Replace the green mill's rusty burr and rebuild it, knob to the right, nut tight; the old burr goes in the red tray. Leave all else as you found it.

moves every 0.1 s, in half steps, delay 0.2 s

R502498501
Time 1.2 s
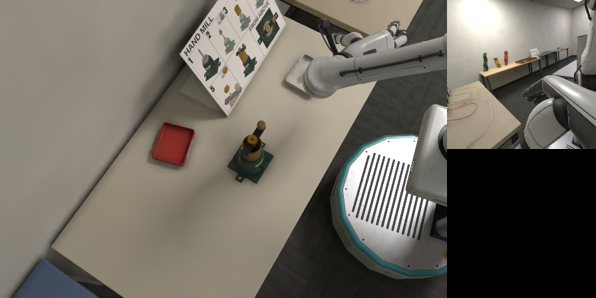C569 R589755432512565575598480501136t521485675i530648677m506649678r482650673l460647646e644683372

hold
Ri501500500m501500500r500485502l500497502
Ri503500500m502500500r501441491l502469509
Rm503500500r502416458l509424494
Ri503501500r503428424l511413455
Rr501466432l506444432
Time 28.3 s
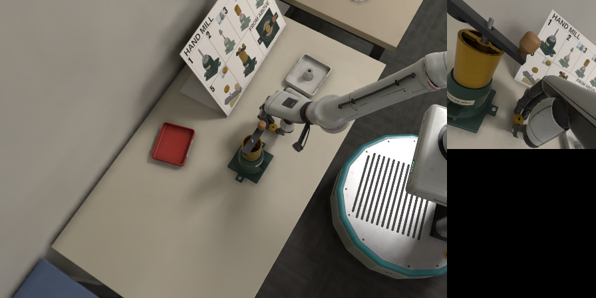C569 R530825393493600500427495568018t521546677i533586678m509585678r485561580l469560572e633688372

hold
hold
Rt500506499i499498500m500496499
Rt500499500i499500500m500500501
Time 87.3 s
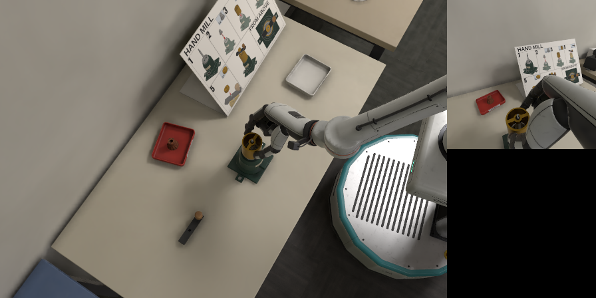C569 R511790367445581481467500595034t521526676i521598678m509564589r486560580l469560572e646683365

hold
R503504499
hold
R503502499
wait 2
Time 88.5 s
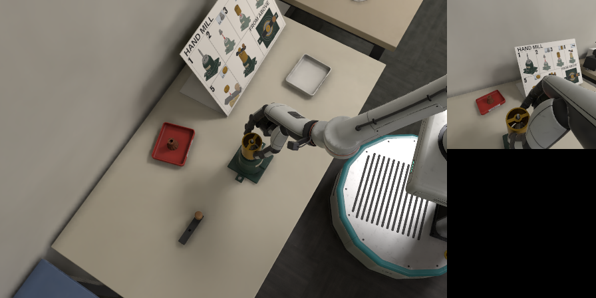C569 R511789367445581481468500595033t521526676i521598678m509564589r486560580l469560572e646683365

R505500496
R507500497
R507500500t502522496i503476493r500501499
R506500502
R503500502
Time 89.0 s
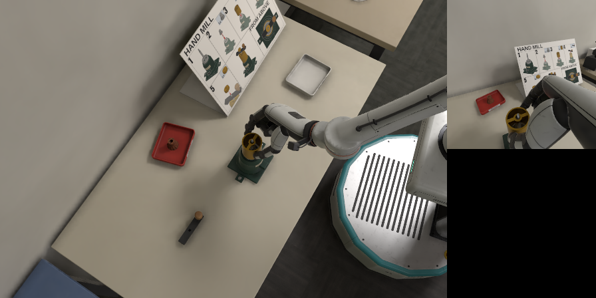C569 R511790366445581481468500595033t522527676i521599679m509564589r486560580l469560572e646683365

R502500504
R502502504
R501502503
R499502502
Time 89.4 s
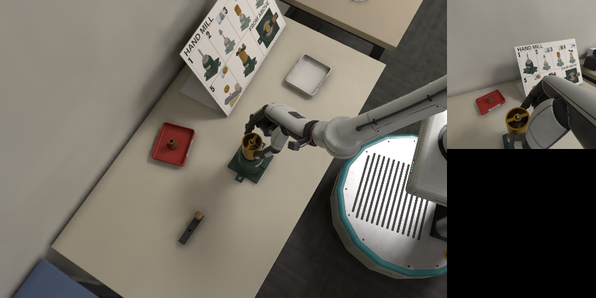C569 R511790367445581481467500595034t522526676i521598678m509564589r486561579l469560572e646683365

R498502499
hold
R499502497
R501502498t500523496i504477494
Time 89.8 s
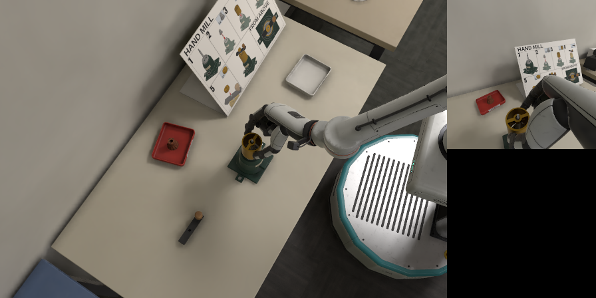C569 R511790367445581481467500595034t522526676i521597678m509564589r486561579l469560572e646683365

R503502499
R504502501
hold
R503502499
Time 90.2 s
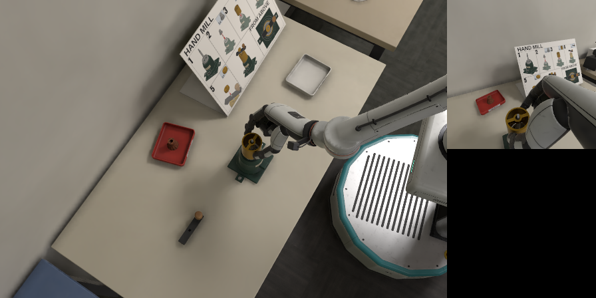C569 R511790367445581481468500595034t522526676i521598678m509564589r486561579l469560572e646683365

hold
hold
R503500499
R501496498
R499496497
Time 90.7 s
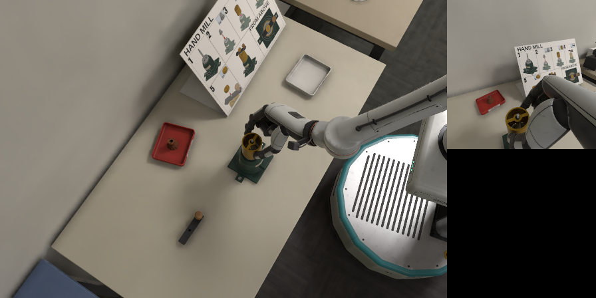C569 R511790367445581481468500595034t522526676i521598678m509564589r486561579l469560572e646683365

R498498496
R501498496
R503500495
R505500496
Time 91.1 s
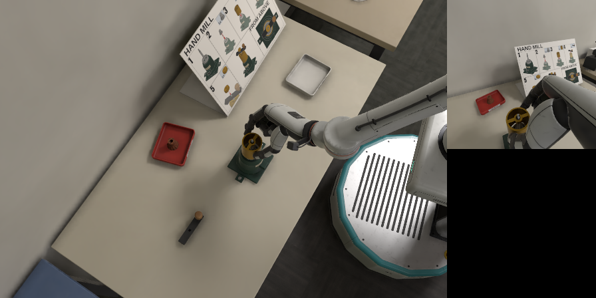C569 R511790366445581481468500595033t521526676i521598678m509564589r486561579l469560572e646683365

R507500497
R507502500
R506502502
R504502505
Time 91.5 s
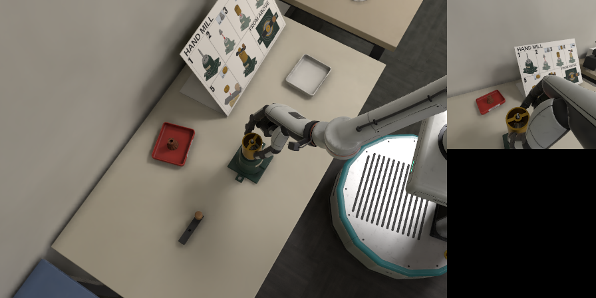C569 R511790366445581481467500595033t522527676i522599678m509564589r486561579l469560572e646683365

R503502507
R501502506
R498502503
R497502501
